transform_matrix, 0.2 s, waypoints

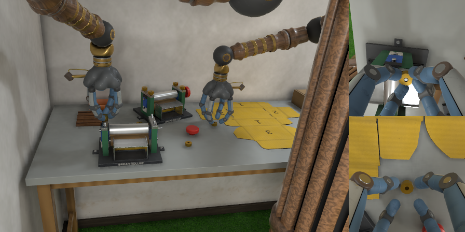R 572 8 39, -1 1 -100, -61 79 1, 45, tips 0 -32 179, 32 0 179, 0 32 179, -32 0 178. L 503 503 140, 0 0 -100, 75 67 0, 17, tips 0 18 177, 18 -7 178, -10 -19 177, -15 10 177. Base. Camera -489 649 594, 84 -35 -41, -36 -93 6
right matrix: -0.791 -0.612 -0.005 0.572 -0.612 0.791 0.007 0.008 0.000 0.009 -1.000 0.039; gripper: 0.045; thumb: 0.000 -0.032 0.179; index: 0.032 0.000 0.179; middle: 0.000 0.032 0.179; ring: -0.032 0.000 0.178
left matrix: -0.666 0.746 -0.002 0.503 0.746 0.666 0.004 0.503 0.004 0.001 -1.000 0.140; gripper: 0.017; thumb: 0.000 0.018 0.177; index: 0.018 -0.007 0.178; middle: -0.010 -0.019 0.177; ring: -0.015 0.010 0.177
base: 0.000 0.000 0.000

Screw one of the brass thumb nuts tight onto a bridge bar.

right matrix: -0.790 -0.613 -0.005 0.572 -0.613 0.790 0.007 0.008 0.000 0.009 -1.000 0.038; index: 0.033 0.000 0.179; ring: -0.032 0.001 0.179
left matrix: -0.548 0.836 0.000 0.503 0.836 0.548 -0.005 0.501 -0.004 -0.003 -1.000 0.142; gripper: 0.002; thumb: -0.001 0.001 0.167; index: -0.010 0.014 0.160; middle: 0.012 0.008 0.160; ring: 0.008 -0.015 0.161
